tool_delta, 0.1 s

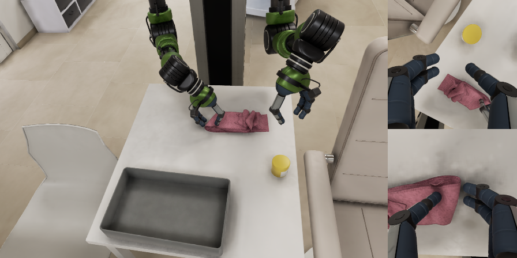R -22 742 676, 13 99 -4, -94 14 31, 33, tips 0 -26 146, 12 24 146, -12 24 147. L 210 594 541, 7 99 -15, -92 1 -39, 40, tips 0 29 146, 12 -28 147, -12 -28 147. Base. Camera 765, -8 75 65, 99 11 0

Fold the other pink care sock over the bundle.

R500497502500500500492t500505500i500495500m500495500 L500500500500500500501t500500500i500500500m500501500 B500500500
